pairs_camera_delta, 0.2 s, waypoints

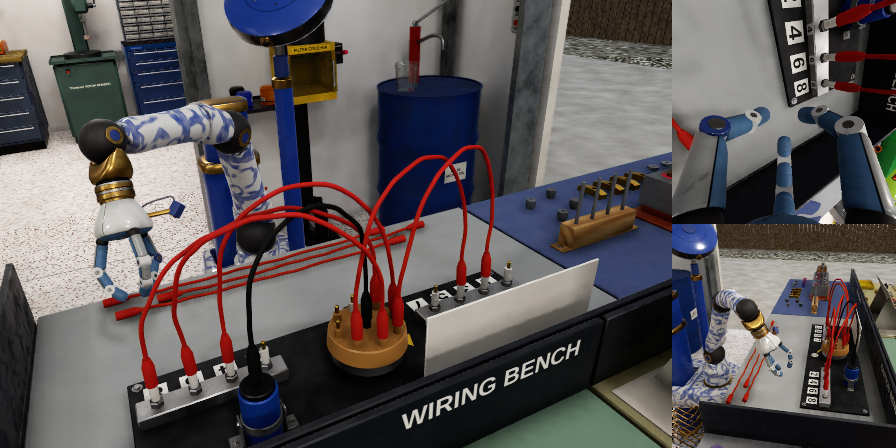R -327 107 834, 24 97 0, -33 8 -94, 37, tips 0 -27 147, 23 13 146, -23 14 146. Base. Camera 592, -4 -89 -45

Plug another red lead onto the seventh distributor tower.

position x=-18 y=-22 z=+66 rotation rx=+6.0 ry=-21.8 rz=+11.7 thumb thumb_x=+0 thumb_y=+0 thumb_z=+0 index index_x=+0 index_y=+0 index_z=+0 middle middle_x=+0 middle_y=+0 middle_z=+0 | base forward=+0 left=+0 turn_left=+0.0
